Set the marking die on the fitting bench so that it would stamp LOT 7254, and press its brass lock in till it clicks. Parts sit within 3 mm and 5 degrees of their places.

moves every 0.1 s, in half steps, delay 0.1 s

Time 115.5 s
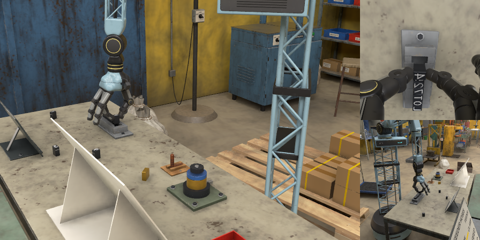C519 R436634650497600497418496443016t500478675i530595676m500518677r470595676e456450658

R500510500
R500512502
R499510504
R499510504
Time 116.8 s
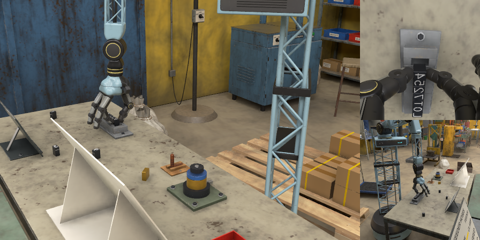C519 R436638650497600497418496443018t500478675i530595676m500520678r470595676e455454658

R500492502t500498500m500500499
R502482498t500498500m500500499
R507462487500498500500t500495500m500504500
R512448470500496500500t500491500i500515492m500509500r500514492
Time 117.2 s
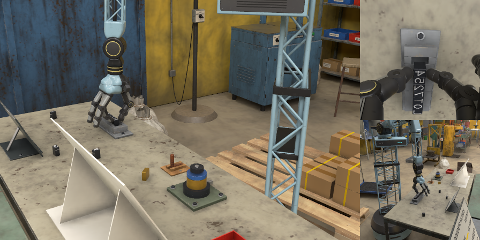C519 R436636650497600497418496443021t500476675i530595676m500521677r470595676e455453658

R526454432500488500500t500489500i500520489m500512500r500520489
R539474396500478500500t500490500i500520488m500511500r500520488
R550492375500470500500i500515489m500507501r500516488
R548498371500466500500i500511491r500511492
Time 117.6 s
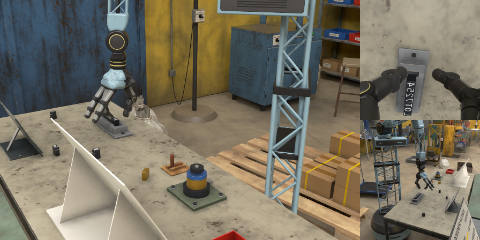C519 R442628635497600497424495435044t500465675i530615665m500533677r470615665e460445648

R550502373500464500500r500507494
R550502373500460500500r500504497
R550504373500458500500i500502498
R550504373500458500500r500501499
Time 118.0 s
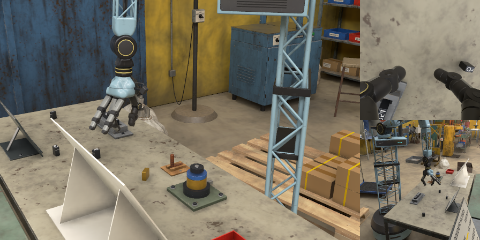C519 R451628609498600496444495417049t500463675i530623658m500535678r470624657e469445627

R549504375500460500500
R550502373498460502500
R548502373498462502500
R548502373498466500500e563516421
